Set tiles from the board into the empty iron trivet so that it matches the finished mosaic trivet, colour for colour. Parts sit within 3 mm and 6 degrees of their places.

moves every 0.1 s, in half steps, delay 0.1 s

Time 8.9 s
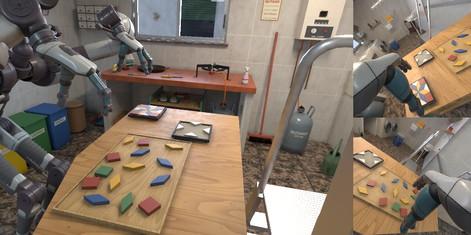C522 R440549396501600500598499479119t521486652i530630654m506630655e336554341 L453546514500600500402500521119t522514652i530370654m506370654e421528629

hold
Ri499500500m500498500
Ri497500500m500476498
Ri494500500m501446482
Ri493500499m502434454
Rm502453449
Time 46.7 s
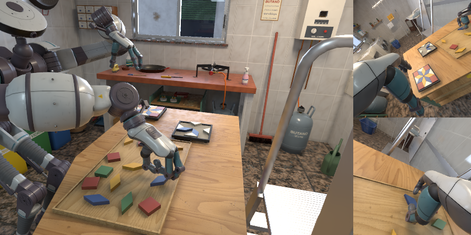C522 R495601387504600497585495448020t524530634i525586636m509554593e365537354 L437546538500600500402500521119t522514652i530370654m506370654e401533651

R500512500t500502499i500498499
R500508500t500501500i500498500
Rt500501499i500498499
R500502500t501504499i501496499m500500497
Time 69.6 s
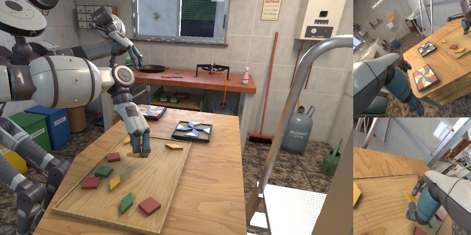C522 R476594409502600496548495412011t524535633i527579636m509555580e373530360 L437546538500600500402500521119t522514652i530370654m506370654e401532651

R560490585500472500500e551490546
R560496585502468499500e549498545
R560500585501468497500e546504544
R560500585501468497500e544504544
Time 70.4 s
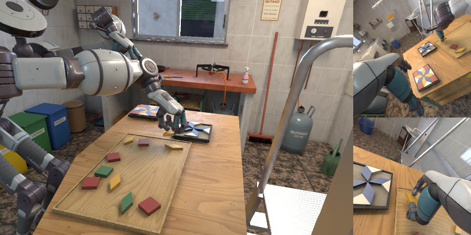C522 R502592445503600496582496442011t524535633i527579636m508556579e394528381 L437546538500600500402500521119t522514652i530370654m506370654e401533651

R556506580501468497500e535508547
R552510575501468497500e534516546
R544518563501472497500e527518537
R535522547501478497500
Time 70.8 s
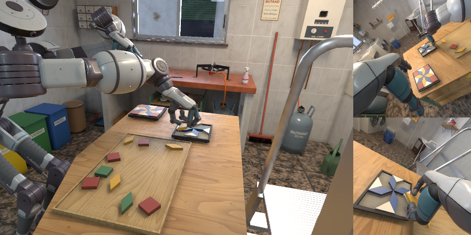C522 R514593462503600497593496463011t524535633i527579636m508556579e403530392 L437547538500600500402500521119t522514652i530370654m506370654e401533651

R521524527501486497500
R508526512501492497500
R503518501
hold
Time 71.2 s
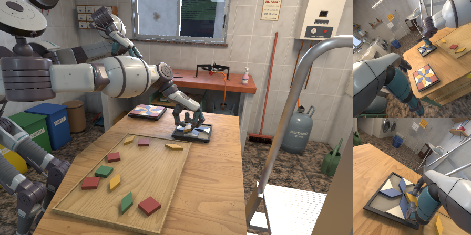C522 R518598467504600497596495471011t524535633i527579636m508556579e406534396 L437546538500600500402500521119t522514652i530370654m506370654e401533651

hold
hold
R500502500502500499500
R500504500
R502506499503500501500
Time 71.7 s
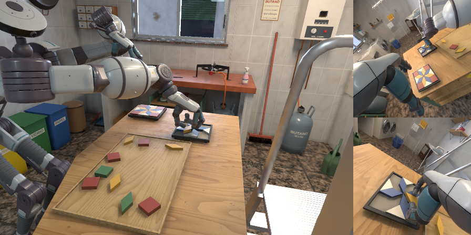C522 R518599467505600498596494471011t524535633i527579636m508556579e406534395 L437546538500600500402500521119t522514652i530370654m506370654e401533651

R502506499
R500506500
R501506502
R503508501
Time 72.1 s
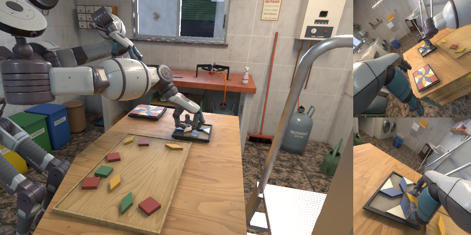C522 R519600467505600499596495471011t524535633i527579636m508556579e406535395 L437546538500600500402500521119t522514652i530370654m506370654e401533651

R503508501
R501506502
hold
hold
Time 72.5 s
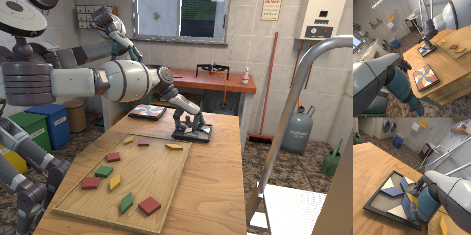C522 R519601467505600499596495471011t524535633i527579636m508556579e406536396 L437546538500600500402500521119t522514652i530370654m506370654e401533651

Rt501506498i500493497
Rt500502499i500498499
Rt500499500i500501500
hold
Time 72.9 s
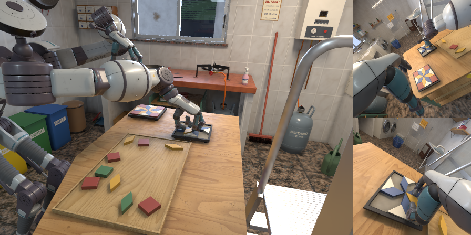C522 R519601467505600499596495471012t524535633i526579636m508556579e406536396 L437546538500600500402500521119t522514652i530370654m506370654e401533651

Rt500498500i500501500
Ri500502500
Rt500498500i500502500
Ri500502500
R499498498t500498500
R499488496500498500500t500496500i499505500m500499503
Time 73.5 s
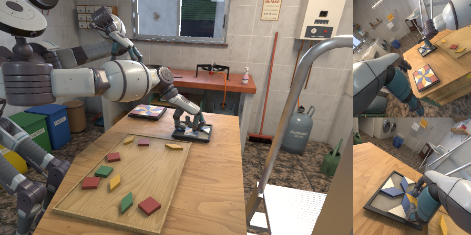C522 R519601467505600499596495471015t524533633i527581636m508556579e406536396 L437546538500600500402500521119t522514652i530370654m506370654e401533651

R497476492500496500500t500497500m500499508
R493472485500488500500t500499500m500498509e484486478
R489476478500480500500m500499509e475490464
R486482471500472500500m500500506e470496455
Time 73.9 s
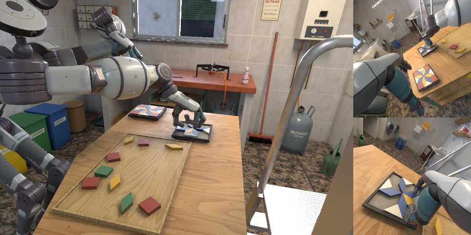C522 R518597465505600499597495478020t524530633i526586636m508554587e405535393 L437546538500600500402500521119t522514652i530370654m506370654e401532651

R485490469502468499500m500501504e470500453
R485492469502466499500e467504452
R485494467500464500500
R485494467500464500500
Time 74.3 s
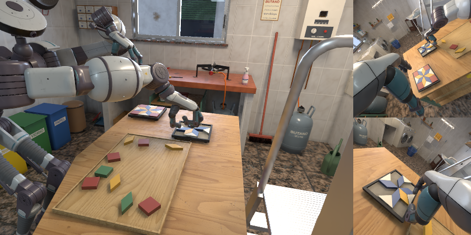C522 R515595459505600500600495501020t524530633i526586636m508554592e398534384 L437546538500600500402500521119t522514652i530370654m506370654e401533651

R483498468503466501500
R483498468503466501500
R485500467501464502500
R485502467500464500500e475518470
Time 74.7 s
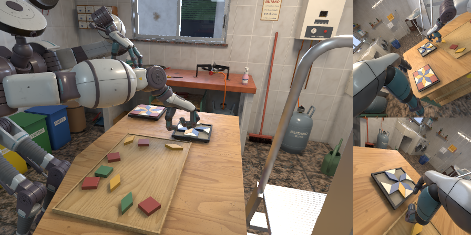C522 R511594452505600501596495527020t524530633i526586636m508554592e392538376 L437546538500600500402500521119t522514652i530370654m506370654e401533651

R485502469502466499500e479514475
R485504467501466502500
R485502467501466502500
R483506468501466502500
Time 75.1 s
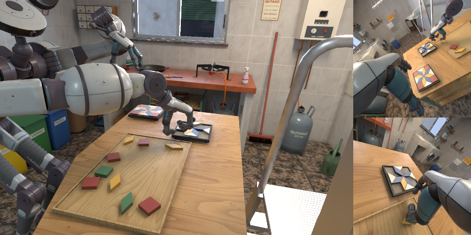C522 R507594445505600502586495551020t524530633i526586636m508555592e387541370 L437546538500600500402500521119t522514652i530370654m506370654e401532651

R484510470503466501500
R485514469501470502500
R489518472500478500500
R492520482500486500500
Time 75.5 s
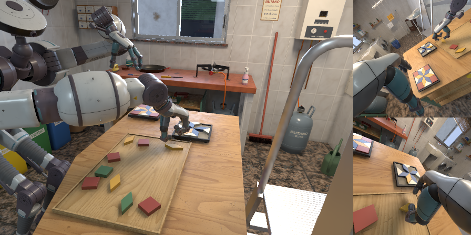C522 R504596439504600503572495569020t524530633i526586636m508554592e384548367 L437546538500600500402500521119t522514652i530370654m506370654e401532651

R494524489501492502500
R499514496
R499506498
hold
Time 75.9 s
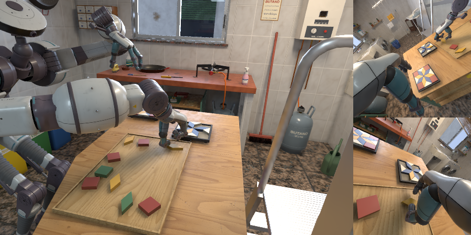C522 R503600437504600504569495573020t524530633i526586636m508555592e383551366 L437546538500600500402500521119t522514652i530370654m506370654e401532651

hold
R500508500500502500500e500492500
R500514500497504499500e499494498
R500516500e499502498
R500516500500500500500t500502500i500498499e500508500
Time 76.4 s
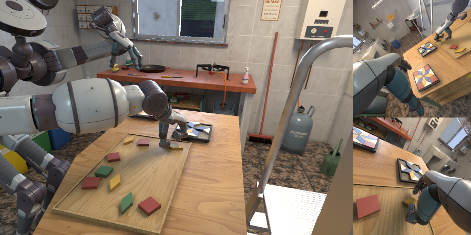C522 R503601437504600503570495572020t524530633i526586636m508554592e383550366 L437546538500600500402500521119t522514652i530370654m506370654e401532651

R502510499
R500508500t500504499i500495498m500500498
Rt500499500i499500500m500500501
Rt500502500i500498500m500500499
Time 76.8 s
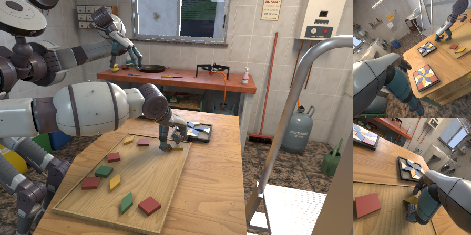C522 R503604437504600503570495572017t524532633i526584635m508555592e383552366 L437546538500600500402500521119t522514652i530370654m506370654e401532651

Rt500499501i500500501m500500501
Rt500504501i500496501m500500501
Rt500504500i501496500
Ri501495500
Rt500503500i501495500
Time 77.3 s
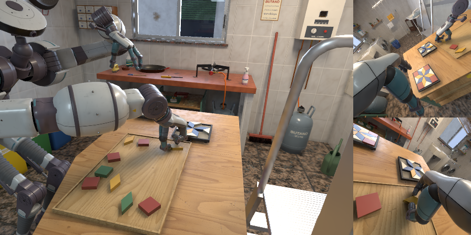C522 R503604437504600503570495572012t524535634i526580635m508554593e383552366 L437546538500600500402500521119t522514652i530370654m506370654e401532651

Rt500499499i500498499
Rt500502498i500496498m500500497
Rt501506497i501493496m500499496
Rt501508497
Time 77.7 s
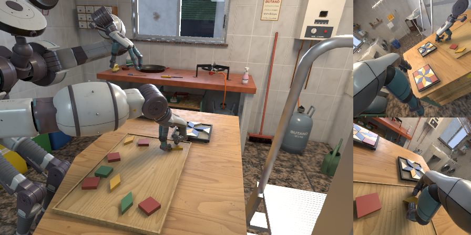C522 R503604437504600503570495572011t524535633i526578635m509554591e383552366 L437546538500600500402500521119t522514652i530370654m506370654e401532651

Rt501509497i502492497m500500496
Rm500500496
Rm500500496
Ri501491496m500500496
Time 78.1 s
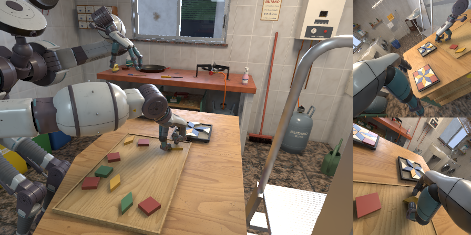C522 R503604437504600503570495572011t524535633i527579636m509554587e383552366 L437546538500600500402500521119t522514652i530370654m506370654e401532651

R500498500
R500484500m500500496
R503466503
R516452518500504500500m500501497
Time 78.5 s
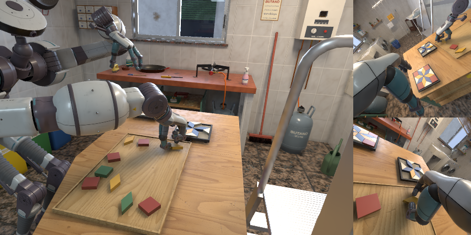C522 R503602437504600503570495572011t524535633i527578636m509554582e383551366 L437547538500600500402500521119t522514652i530370654m506370654e401532651

R532450538500506500500
R549462559500510500500e548468549
R562478572500516500500m500501499e554470560
R568492577500520500500e562478572
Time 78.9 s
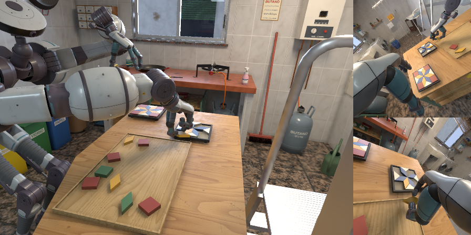C522 R511593446504600503574495567011t524535634i527578636m509555580e389546372 L437546538500600500402500521119t522514652i530370654m506370654e401532651

R568498577499522498500e556484572
R563504574499522498500e552484573
R556510568499522498500e544488568
R548514556499518498500e534494558
